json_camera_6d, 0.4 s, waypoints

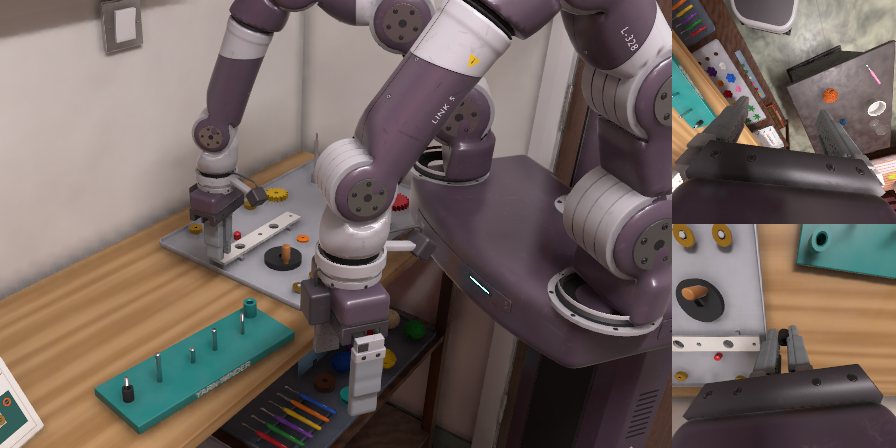R -204 43 1257, -6 87 49, -41 43 -80, 15. L 8 156 773, -4 87 48, 36 47 -81, 94. Base. Camera 743, 5 -87 -48
{"right": {"position": [-0.204, 0.043, 1.257], "rotation": [0.909, 0.248, -0.335, -0.413, 0.427, -0.804], "gripper": 0.015}, "left": {"position": [0.008, 0.156, 0.773], "rotation": [0.933, -0.136, 0.332, 0.356, 0.466, -0.810], "gripper": 0.094}, "base": [0.000, 0.000, 0.000]}

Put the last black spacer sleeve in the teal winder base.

{"right": {"position": [-0.148, 0.115, 1.132], "rotation": [0.906, 0.240, -0.348, -0.420, 0.425, -0.802], "gripper": 0.000}, "left": {"position": [0.009, 0.156, 0.772], "rotation": [0.933, -0.135, 0.333, 0.356, 0.467, -0.809], "gripper": 0.094}, "base": [0.000, 0.000, 0.000]}
